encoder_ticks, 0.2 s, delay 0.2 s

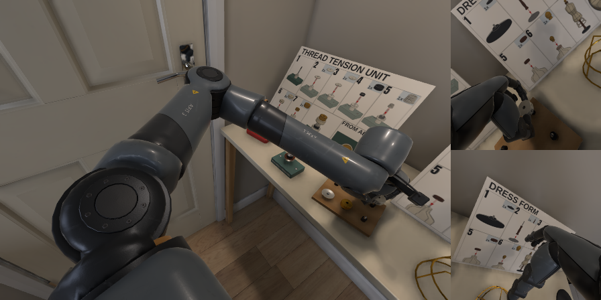R joints 95 67 -66 94 -108 95 -107, 593 -162 227, 0 0 -100, 88 -48 0, 96, tips 17 -13 122, 29 106 123, 6 107 125, -18 107 121. L joints 81 56 -85 115 52 -58 71, 589 22 35, -1 -1 -100, -95 32 0, 14, tips 17 -25 108, 26 -66 109, 6 -45 64, -13 -42 57. Torso joints 469. Camera 106 63 471, 49 55 -67, 75 -66 0
3129,2810,1297,3119,814,3133,834,96,17,-13,122,29,106,123,6,107,125,-18,107,121,2970,2685,1078,3353,2642,1387,2861,14,17,-25,108,26,-66,109,6,-45,64,-13,-42,57,469

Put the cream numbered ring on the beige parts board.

3129,2810,1297,3119,814,3132,834,96,17,-13,122,29,106,124,6,107,125,-18,107,121,2965,2680,1077,3350,2634,1388,2865,0,18,-29,106,26,-59,107,6,-45,64,-13,-41,58,469
